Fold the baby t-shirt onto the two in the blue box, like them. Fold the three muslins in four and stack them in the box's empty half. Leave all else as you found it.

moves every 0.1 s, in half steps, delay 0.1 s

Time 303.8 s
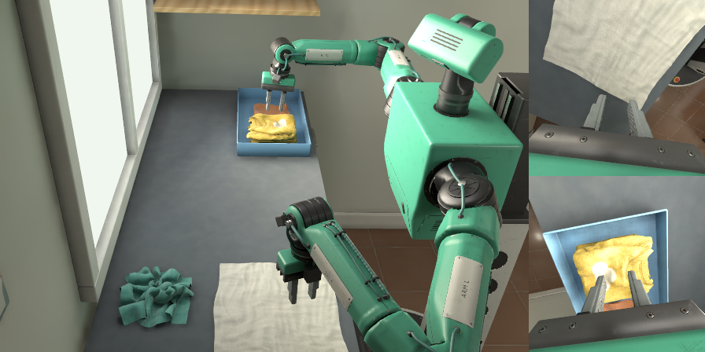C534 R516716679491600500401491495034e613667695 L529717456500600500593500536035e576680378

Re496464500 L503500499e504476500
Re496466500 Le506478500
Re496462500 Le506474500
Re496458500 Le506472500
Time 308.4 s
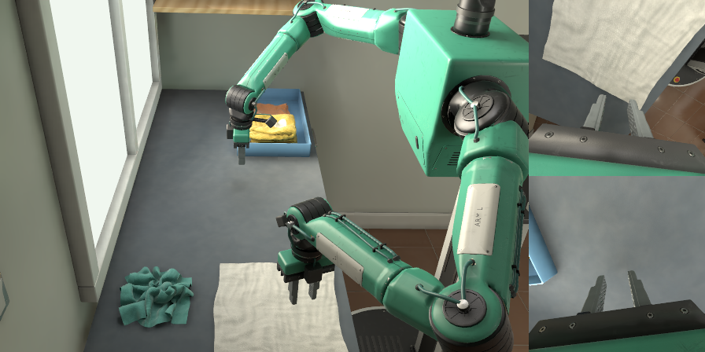C534 R490727606500599511511511401034e540631668 L529717456500600500593500536035e581649380

R521516346496424494500e433540407
R531514348496426494500e442544404
R539510354496428494500e451544404
R548506360495432496500e460542408
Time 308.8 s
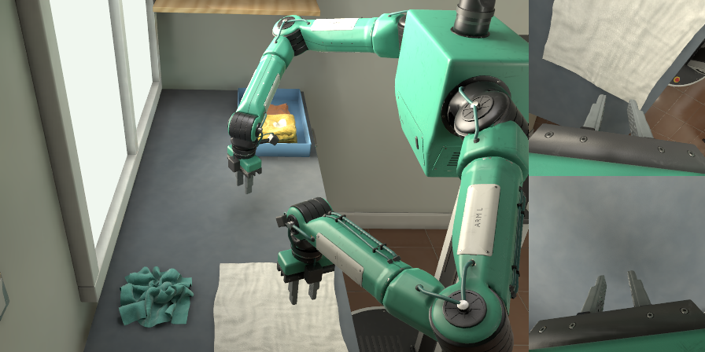C534 R494731573500600510564507424034e526640648 L529717456500600500593501536035e581649380

R548502368493438495500e470542412
R551500378493444495500e477540415
R552498392493448497500e483532421
R551494404494454500500e486526429
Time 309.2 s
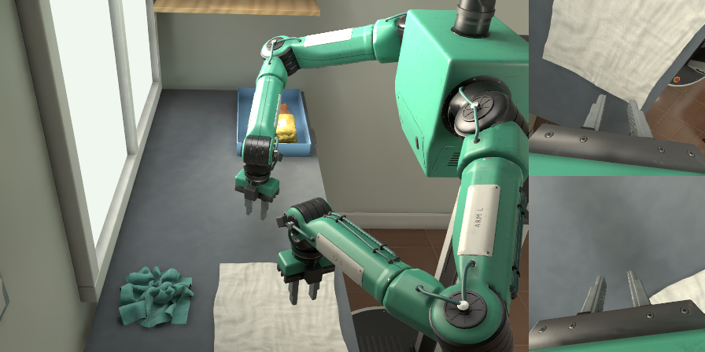C534 R505732544500600506593502462034e518649628 L529717456500600500593500536035e581649380

R547494418494460500500e491524438
R542492431494466498500e496522446
R534492445494472498500e498516458
R528494460496480500500e499512467
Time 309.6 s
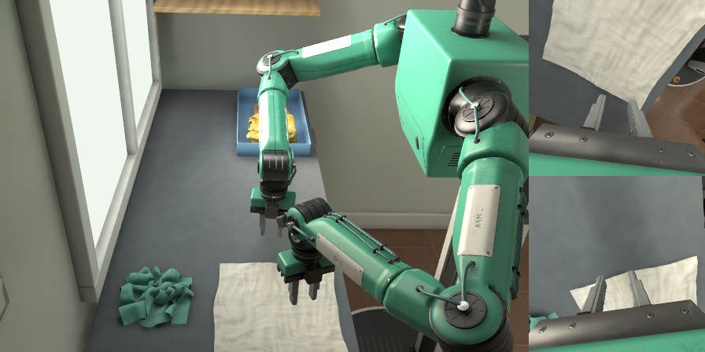C534 R515731525500600502600500493034e516654614 L529717456500600500593501536035e581649380

R519494475497488501500e500508480
R512496488498494499500
hold
hold
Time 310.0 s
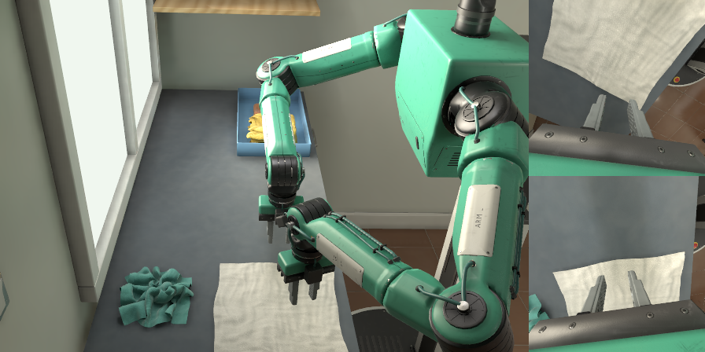C534 R519730518500600500600500504034e516656609 L529717456500600500593500536035e581649380

R501498503500500500500
hold
R502500501 L498504499500504500500
R503506499 L492516492500510500500
R503514499 L485532485500518500500
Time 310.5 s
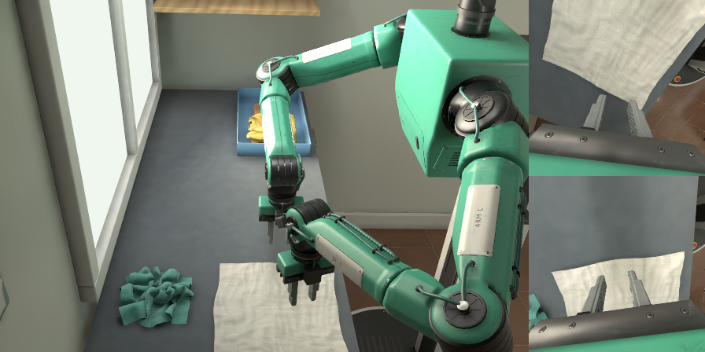C534 R519731518500600500600500504034e516656609 L528718455500600500594500534035e581649380

R503522497 L477548477500526500500
R502530494 L473560476500530500500
R502536494 L477568477500528500500
R502538496499498502500 L484572480500522500500
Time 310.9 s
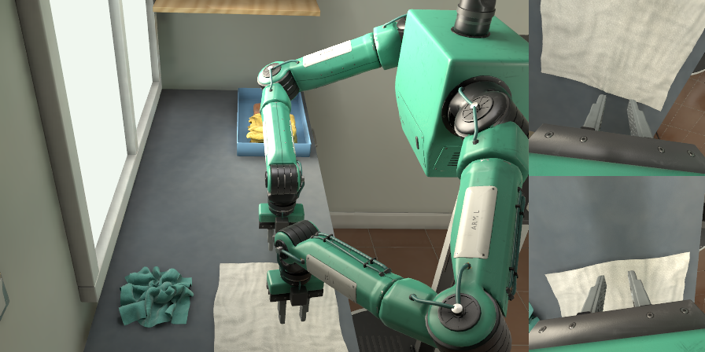C534 R519736516500600500600500504034e517659608 L523729450500600500599500515035e581651381

R503544499 L492574488500516500500
R504544500 L498570495500510500500
R502536501 L501554498499506502500
R502526501 L502534501
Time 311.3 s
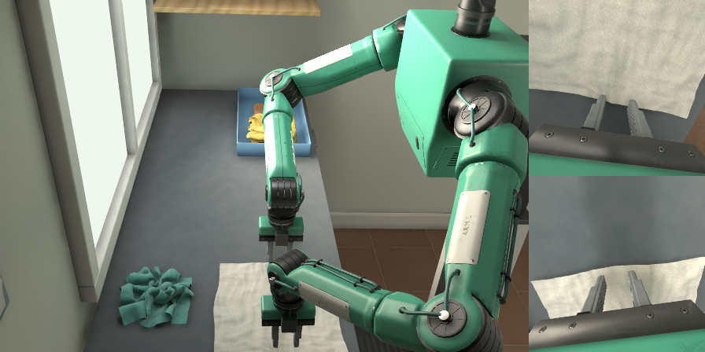C534 R519746516500600500600500505034e519664605 L521745447501600500600499505035e580656384

L502514501
hold
R501498503
hold
hold
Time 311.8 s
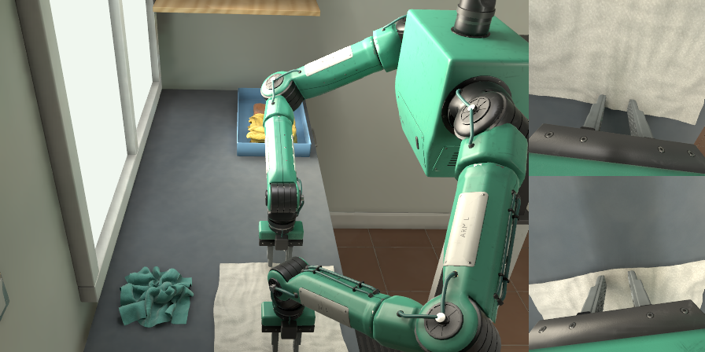C534 R519749516500600500600500505034e520665605 L521749447500600500600500504035e580658385

hold
R500500504
hold
L501498503
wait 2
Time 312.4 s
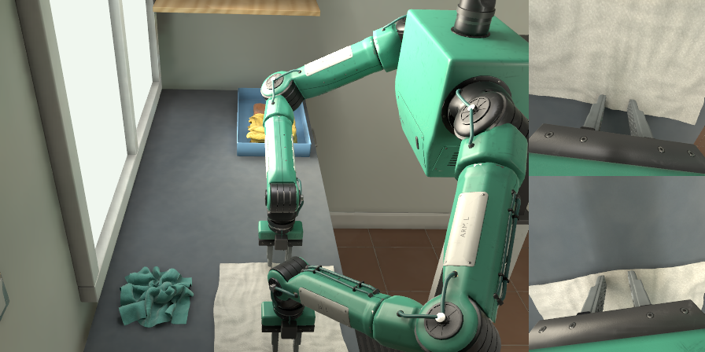C534 R519749516500600500600500505034e520665605 L521749447500600500600500504035e580658385

hold
R503500503 L502500501
R503504503 L502502501
R501506503 L501504503
R502504501 L501504503
R502504501 L504504502
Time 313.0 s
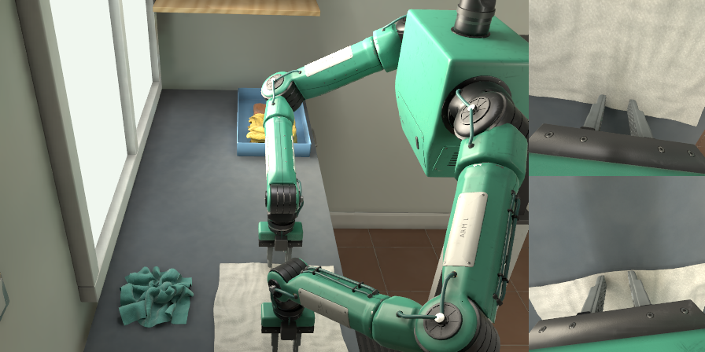C534 R519750516500600500600500505034e520666605 L521750447500600500600500504035e580659385

R502506501 L504502502
L501500503
hold
hold
L502498501
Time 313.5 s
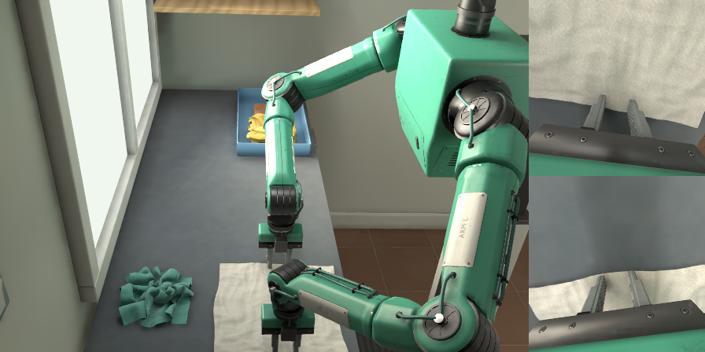C534 R519751516500600500600500505034e520666605 L521750447500600500600500504035e580659385

hold
R503502503 L502500501
L501502503
R504504502 L501504503
R502506501 L501506503
hold
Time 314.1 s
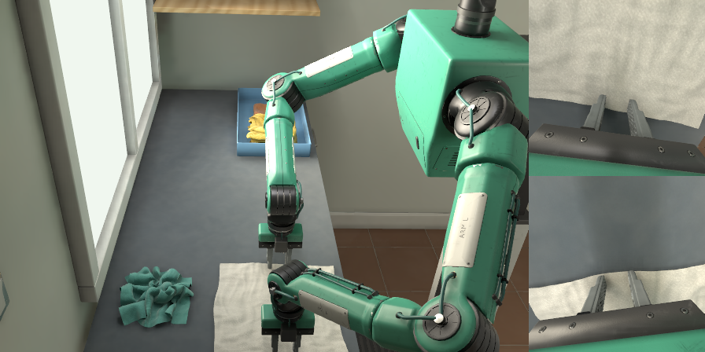C534 R519751516500600500600500505034e520666605 L521751447500600500600500504034e580659385

hold
L501504503
hold
hold
R503504503
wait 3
R504506502
R504506502500500500496 L501504503500500500497
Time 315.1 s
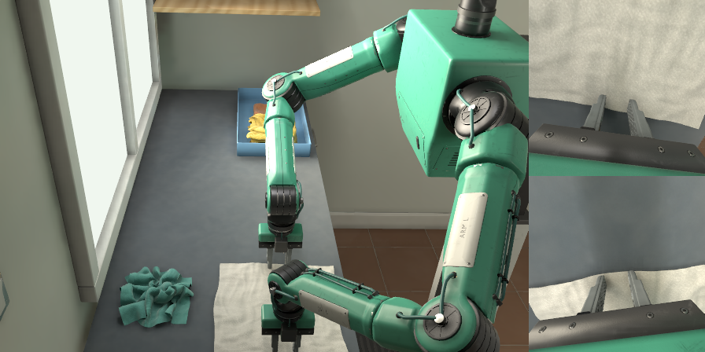C534 R519751516500600500600500505034e520666605 L521751447500600500600500504034e580660385

hold
R501508503 L504504502
hold
R501506503500500500496 L504506502501500498495
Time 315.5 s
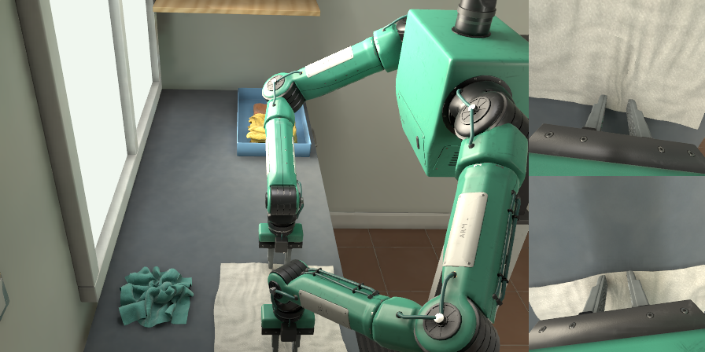C534 R519751516500600500600500505031e521666605 L521751447499600500600501504032e580660385

hold
hold
hold
R501508503500502500495 L504506502500500500496
hold
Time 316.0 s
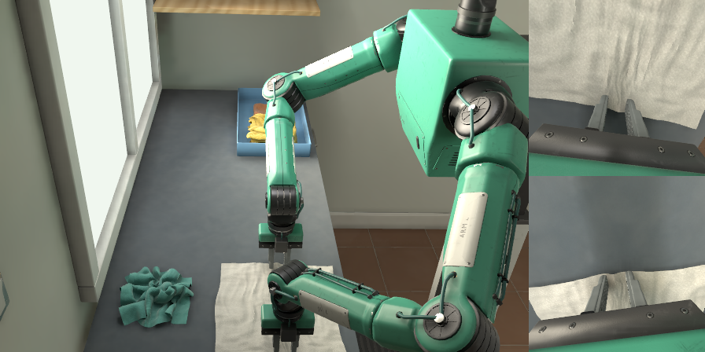C534 R519751516500600500600500505028e521666605 L521751447499600500600501504027e580660385

hold
R501506503
R501506503500500500496 L504506502501500498495
hold
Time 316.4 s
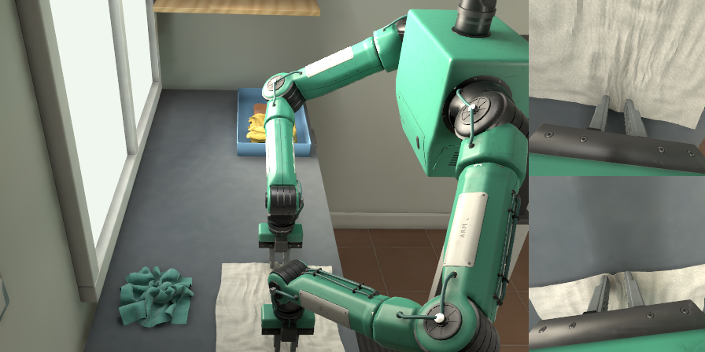C534 R519751516500600500600500504020e521667605 L521751447499600500600501504020e580660385

hold
R501508503
R501508503500500500495 L504506502498500499496
hold
R501506503
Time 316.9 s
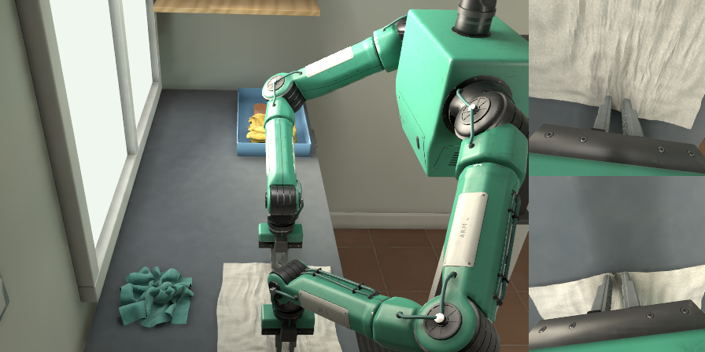C534 R519751516500600500600500504016e521667605 L521751447499600500600501504017e580660385

hold
R503506503500500500495 L504506502501500498494
R503508503
hold
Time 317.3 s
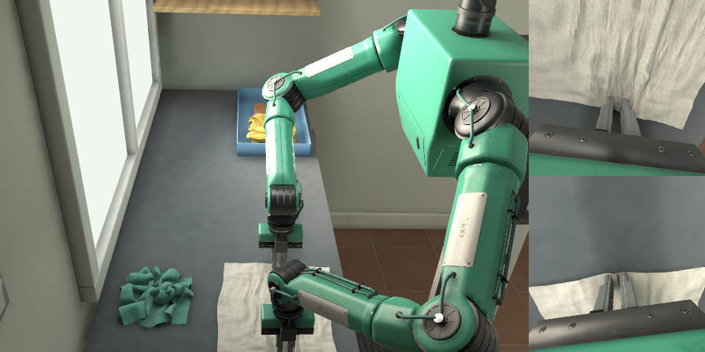C534 R519751516500600500600500504011e521667605 L521751447500600500600500504012e579660385

hold
R501506503500500500497 L504508502500500500497
hold
R501508503500500500497 L504506500501500498497
hold
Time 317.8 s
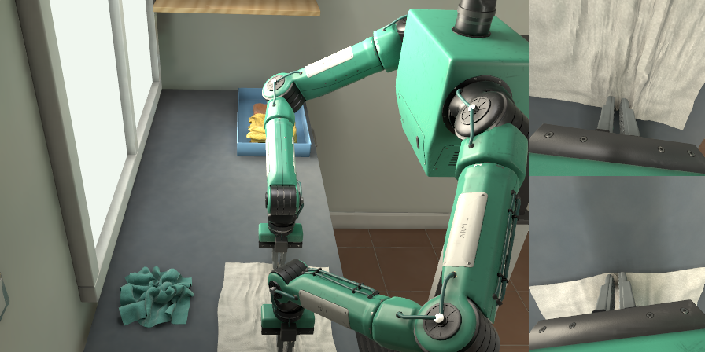C534 R519751516500600500600500504008e521667605 L521751448499600500600501504010e580660385

hold
hold
R503506503
hold
R503508503
hold
hold
hold
hold
L503508499
R503506503
L503506499
R503508503
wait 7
R503506503
hold
R503508503
hold
hold
hold
L503508499
hold
L503506499
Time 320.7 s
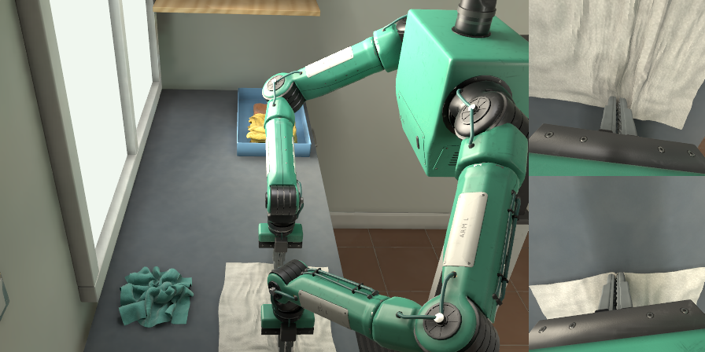C534 R519751516499600499600501504002e521667605 L521751448500600501600500504004e580660385

hold
hold
R503506503
hold
R503508503
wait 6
R503506503
hold
R503508503
hold
hold
hold
L503508499
hold
L503506499
hold
hold
hold
R503506503
hold
hold
hold
R503486503 L503486499498502499500
R503462503503502499500 L503464499
R502438501503504499500 L501440503498504499495
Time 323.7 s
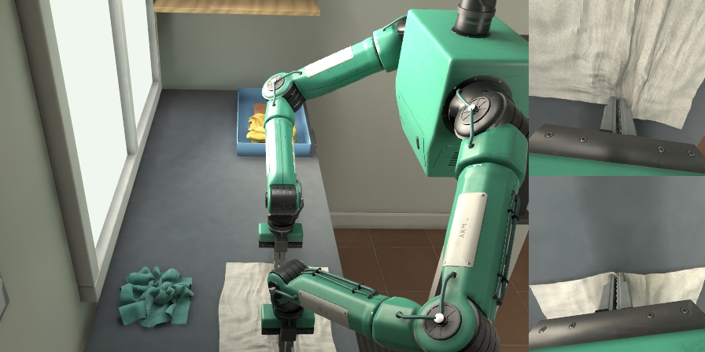C534 R519750516500600500600500504002e520666605 L521750447500600500600500504004e580659385

R502426501500504500500 L502426505500504500500
R505422504500506500500 L498422506500506500500
R508424506500508500500 L492424508500508500500
R512426507500512500500 L485424511500510500500
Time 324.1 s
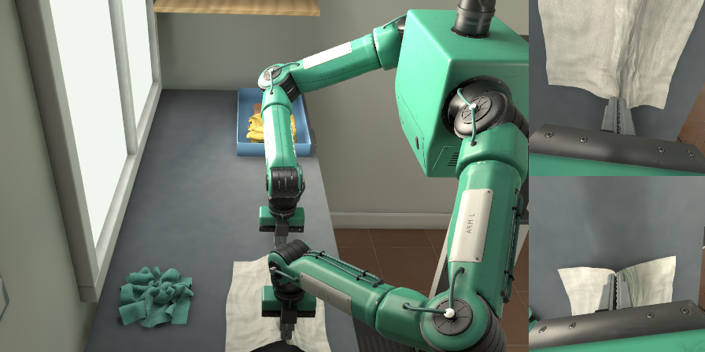C534 R520735516500600500600500501002e517660607 L521736448500600500600500500002e580654382

R518428510500514500500 L481426514500514500500
R527432513502520501500 L476432520500520500500
R534436516501526503500 L471436529501526503500
R538444518500532504500 L466446534500532504500
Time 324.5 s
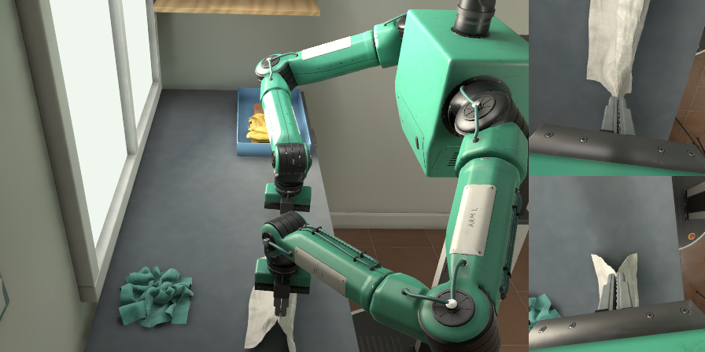C534 R523720518500600501599501490002e515654610 L516720451500600500599500489002e577650382

R540454519502534505500 L465454537500534504500
R541464517502534505500 L463464541502534505500
R541474515503534503500 L465474542502534505500
R540482512503534503500 L468482545500534504500
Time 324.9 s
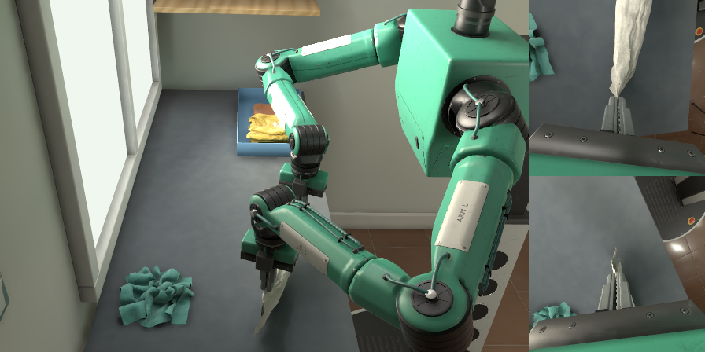C534 R531709522496600502594504466002e515652612 L508710458497600501594503465002e569649386

R542488509501534503500 L469488548501534503500
R540492508501534503500 L471492553503534503500e452502532
R537494509504534502500 L472492558503536503500e454504533
R537494509504534502500 L473494560503534503500e453510539
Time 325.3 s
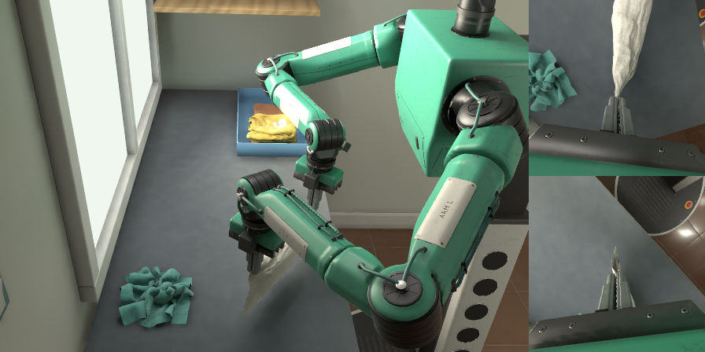C534 R540707524495600504582507443002e516656610 L501707468495600504582506443002e559651392

R537498509503534503500e496498488 L478498564503534503500
R534504512501534503500e493486491 L480504568501534503500
R530508512500532500500e498496499 L482506568499532502500
R524510514500524500500e507512505 L488508560500524500500
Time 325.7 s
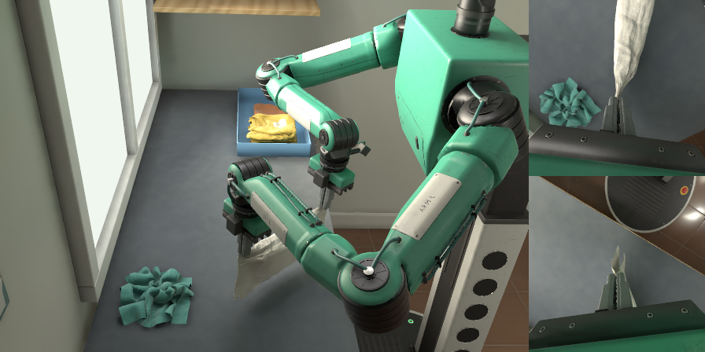C534 R547706525494600507564509424002e516656608 L496707482495600506564508423002e549653401

R517508511500516500500 L495508543500516500500
R508504506500508500500 L500504522
L501500507
R502500501 L502500501
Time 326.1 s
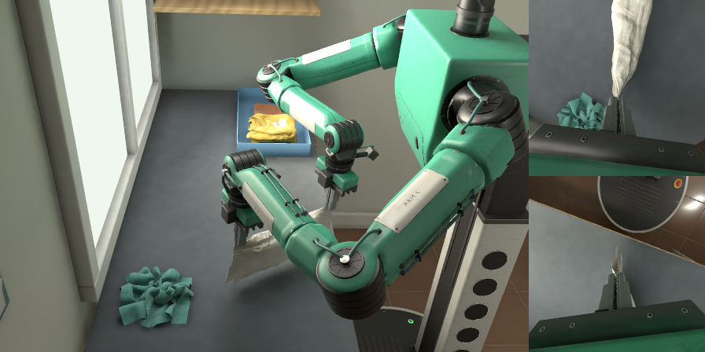C534 R550708527496600508554509416002e517658608 L494709491496600507553508416002e543655408

hold
L502498501500502500500
hold
R502498501
